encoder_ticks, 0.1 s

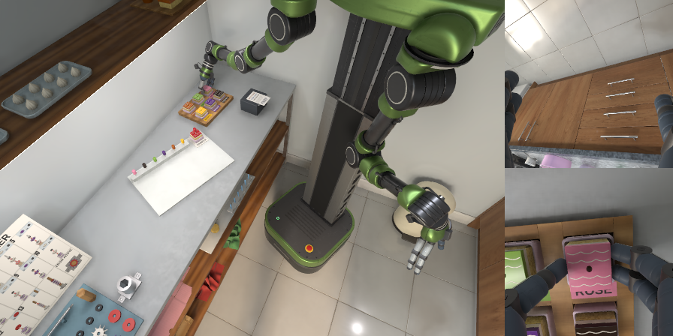R joints 96 38 39 41 -87 57, 102 -829 57, 6 -19 -98, -95 -30 0, 38, tips 0 -27 145, 12 28 146, -12 27 146. L joints 61 -18 138 -39 -108 -76, 174 520 214, 21 37 -90, -97 16 -16, 126, tips 0 75 145, 12 -74 147, -12 -74 147. Torso joints 714. Base. Camera 773 397 1119, -37 -46 -81, -75 66 -3
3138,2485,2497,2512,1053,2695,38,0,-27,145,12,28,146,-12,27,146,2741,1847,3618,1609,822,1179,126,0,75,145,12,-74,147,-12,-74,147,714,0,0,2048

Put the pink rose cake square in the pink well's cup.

3139,2486,2493,2512,1056,2692,39,0,-29,145,12,28,146,-12,28,146,2741,1847,3618,1609,823,1179,126,0,75,145,12,-74,147,-12,-74,147,714,0,0,2048
